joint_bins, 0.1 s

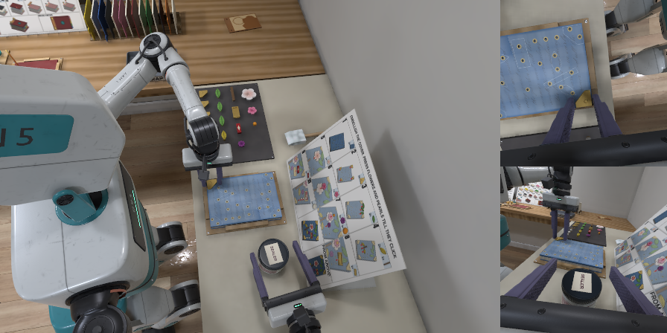R joints 81 77 -88 101 -20 61 -87, 438 -186 96, 7 95 -31, 100 -7 0, 105. L joints 106 34 -93 120 -75 88 -16, 350 97 34, 0 0 -100, -98 20 0, 37. Torso joints 205. Base. Camera 284 -343 898, 20 45 -87, 94 -35 3

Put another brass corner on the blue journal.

128 128 128 128 128 128 128 208 131 131 131 127 132 132 125 85 128 128 128 128
